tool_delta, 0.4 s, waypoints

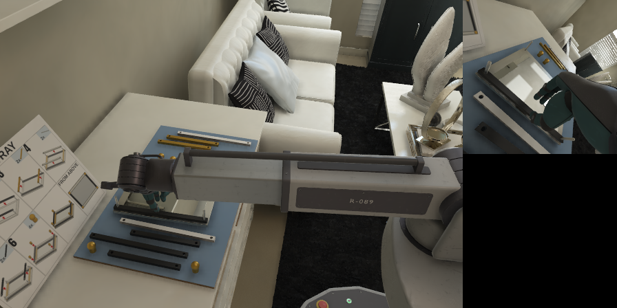R -187 769 735, 9 100 -3, 12 2 99, 24, tips 15 28 122, 24 67 123, 6 67 123, -9 32 78, -18 33 68. Base. Camera 839, 1 63 78, 100 -2 0

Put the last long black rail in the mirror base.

R506479479500500500501t500500500i500500500m500500500r500500501l500500502 B500500500
